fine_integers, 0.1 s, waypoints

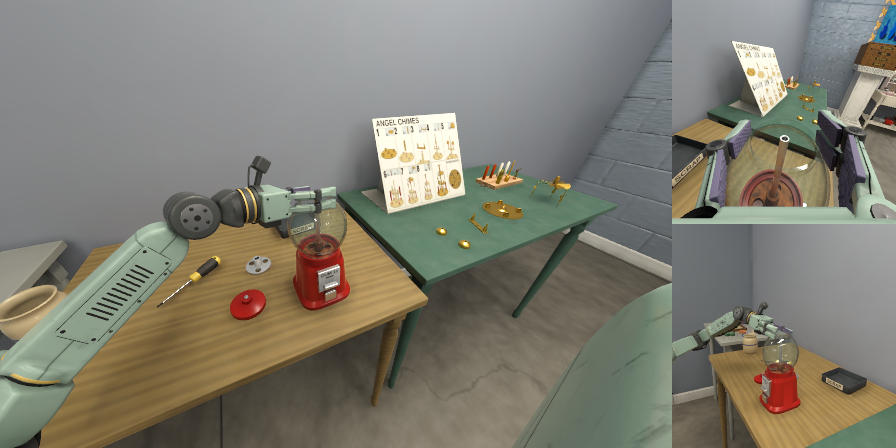R 639 -267 299, 14 -98 -17, -97 -17 15, 81. Base. Camera 230 -49 521, 70 -46 -55, -55 -83 0
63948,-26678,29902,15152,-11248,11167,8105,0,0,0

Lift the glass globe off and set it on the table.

63953,-26685,32033,15243,-11198,11152,6975,38,-34,2
